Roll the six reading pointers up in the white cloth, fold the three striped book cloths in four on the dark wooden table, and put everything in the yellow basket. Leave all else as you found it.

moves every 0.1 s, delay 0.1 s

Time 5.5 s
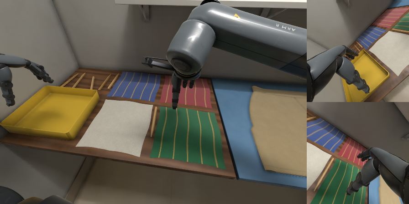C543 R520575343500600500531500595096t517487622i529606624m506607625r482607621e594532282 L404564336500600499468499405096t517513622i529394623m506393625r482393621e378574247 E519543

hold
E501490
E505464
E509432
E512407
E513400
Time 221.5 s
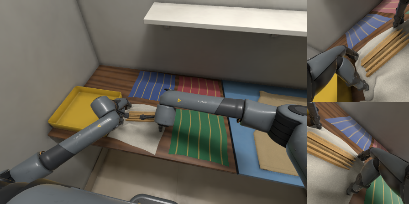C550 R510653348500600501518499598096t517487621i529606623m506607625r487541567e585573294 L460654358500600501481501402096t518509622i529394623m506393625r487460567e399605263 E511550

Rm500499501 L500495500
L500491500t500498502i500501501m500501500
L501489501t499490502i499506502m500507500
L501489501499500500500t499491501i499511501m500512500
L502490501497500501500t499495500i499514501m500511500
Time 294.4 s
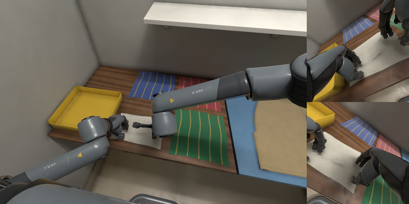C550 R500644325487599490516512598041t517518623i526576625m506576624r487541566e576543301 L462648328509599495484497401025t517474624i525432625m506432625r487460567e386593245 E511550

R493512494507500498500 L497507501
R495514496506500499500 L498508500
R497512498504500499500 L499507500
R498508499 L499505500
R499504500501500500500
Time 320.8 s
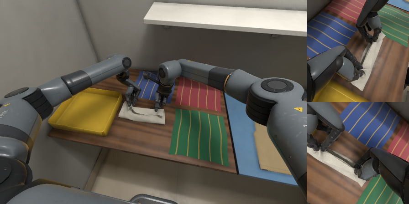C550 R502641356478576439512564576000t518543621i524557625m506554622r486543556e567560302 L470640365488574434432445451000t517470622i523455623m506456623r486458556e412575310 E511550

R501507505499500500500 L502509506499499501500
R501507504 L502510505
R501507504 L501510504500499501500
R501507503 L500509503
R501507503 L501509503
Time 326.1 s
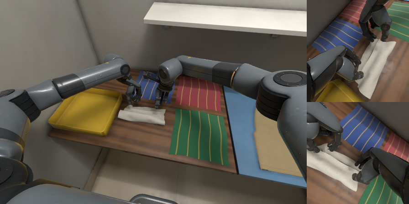C550 R503638361480586453513550585025t517526623i525568625m506567625r487541566e571555303 L470640369491586451439456434025t516474624i525433624m506432625r487460566e406574307 E511550

R499500496503501500500t500483500i502517500m500517500 L499499496501496500500t500517500i502483500m500483500
R498499494504501500500t500486500i501514500m500514500 L499499495502495499500t500514500i501486500m500486500
R497499493504501500500t500491500i501508500 L499500493503494499500
R497500492505501500500 L498500492504492499500
R497501492506501500500 L498500491504491499500
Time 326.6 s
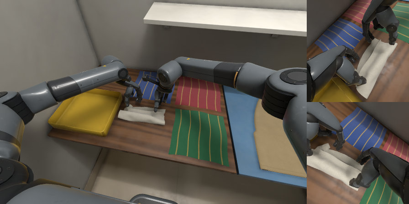C550 R502638358479588457514546588065t517506623i527588625m506588625r487541566e573553302 L470640367495588453444459428065t516494624i527412624m506412625r487460566e402573304 E511550

R497501492506501500500 L499500491504491499500
R497501492505501500500 L499500491504491499500
R497502492505501500500 L498501491504491499500
R497502493506501500500e501490500 L498501491504491499500
R497502493506501500500 L498501491504491499500
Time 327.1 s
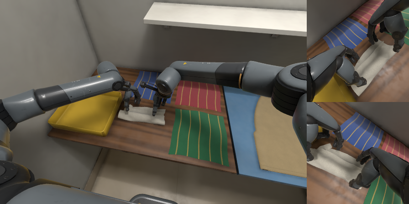C550 R501639354479592467516536592067t517505623i527589625m506589625r487541566e576549302 L470640363504592461457466416067t516495624i527411624m506411625r487460566e395573297 E511550

R497503494506500500500 L498501491504491499500
R497505494506500500500 L498502492504491499500
R497506494505500500500 L499503492504492499500
R496507494505500500500 L498505491504492499500
R496509495506500499500 L498507491504492499500
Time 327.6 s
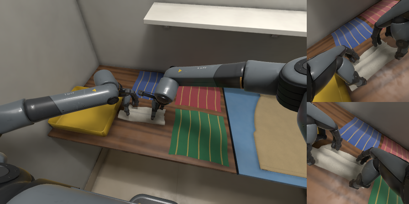C550 R499641351478595478516526595067t517505623i527589625m506589625r487541566e576546302 L469641358511595470471474408067t516495624i527411624m506411625r487460566e390573290 E511550

R497510495506500499500 L498509492505492500500
R498510497504500500500 L498511494505492500500
R499511498502500500500 L499513495504493499500
R500511499 L500513497
R501510499 L500513498
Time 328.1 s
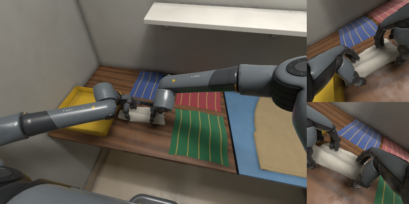C550 R498647350479597486516518597067t517505623i527589625m506589625r487541566e573547303 L468647355516597480484482403067t516495624i527411624m506411625r487460566e388577284 E511550

R501507500 L500510499
R501506500 L500508500
hold
hold
hold
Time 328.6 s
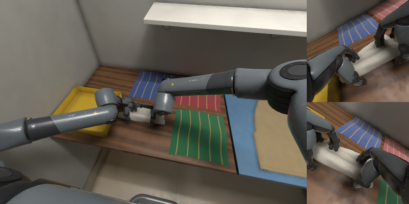C550 R498650350479597486517518597067t517505623i527589625m506589625r487541566e572549303 L468651354516597480485483403067t516495624i527411624m506411624r487460566e388580283 E511550

hold
R500501499503500499500 L500502499502499500500e498499499
R500501498506500499500 L500502499505499500500
R499501497507500499500 L499502498506500499500
R499501498506501499500t500504500i500498500m500497500 L499502498506500499500t501497500i500504500m500503500
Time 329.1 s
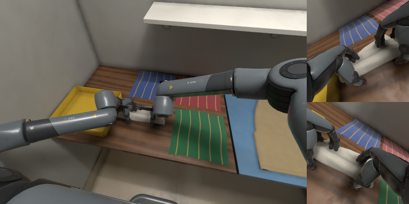C550 R498650349479597491517512598067t517505623i527589625m506589625r487541566e572548303 L468651354516598485485488402067t516495624i527411624m506411624r487460566e388579282 E511550

R499502498506500499500t500506500i500495500m500495500 L499502499506499499500t501495500i499506500m500505500
R500502499506500499500t500506500m500495500e495498501 L500502499505499499500i499506500
R500501499t500505500i500495500m500495500 Lt500495500i499506500m500505500
Rt500504500i500495500m500495500 L500501500501500500500t500496500i499505500m500505500
Rt500504500i500495500m500495500 L500501500t500496500i500505500m500505500
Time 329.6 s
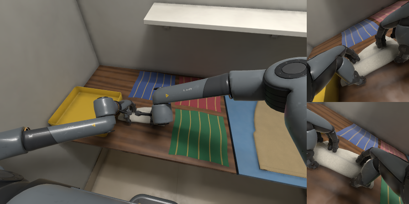C550 R498651349481598500517503598055t517511623i527583625m506583625r487541566e570548303 L468653354518598493486496401055t517490624i527419624m506417625r487460566e387582278 E511550

Rt500504500i500495500m500495500 Lt500496500i500505500m500505500
Rt500504500i500495500m500495500 Lt500496500i500505500m500505500
Rt500504500i500495500m500495500 Lt500496500i500505500m500505500
Rt500504500i500495500m500495500 Lt500496500i500504500m500505500
Rt500504500i500495500m500495500 Lt500496500i500504500m500505500
